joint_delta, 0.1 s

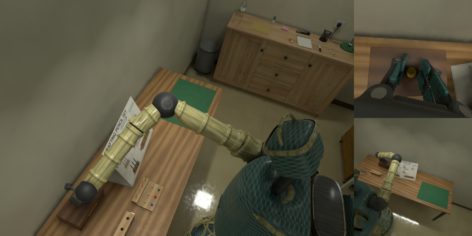R joints 110 0 55 84 89 62 101, 829 176 96, 40 -11 -91, -27 -96 0, 36. Torso joints 607. Base. Camera 351 550 1315, 14 -65 -74, -93 -34 13

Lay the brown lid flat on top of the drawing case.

R517518508530498493512503 B500500500
